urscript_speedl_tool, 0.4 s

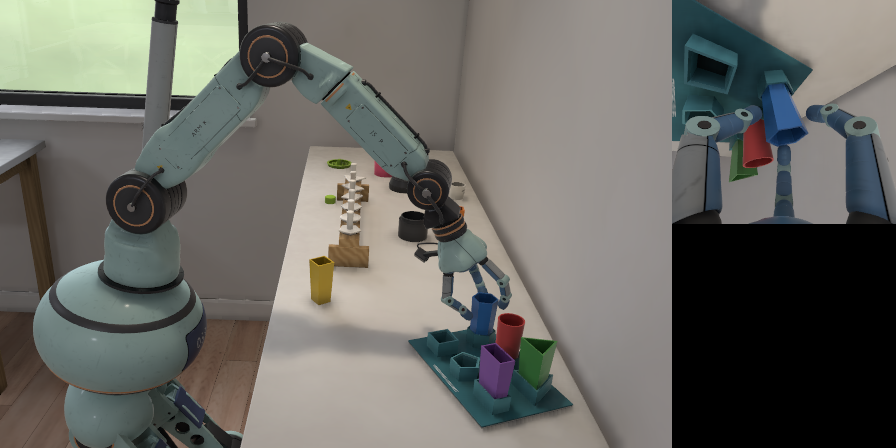R 291 578 1052, 46 88 -8, 84 -41 37, 58, tips 0 -37 146, 32 18 146, -32 19 146. Base. Camera 673, 1 38 93, 100 -3 0

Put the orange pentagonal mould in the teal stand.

speedl(in_tool([0.040, 0.077, -0.102, -0.02, 0.03, -0.09]), a=5)
rq_move(109)
set_thumb([0.000, -0.021, 0.000])
set_index([0.017, 0.010, 0.000])
set_middle([-0.017, 0.011, 0.000])
set_base([0.000, 0.000, 0.000])
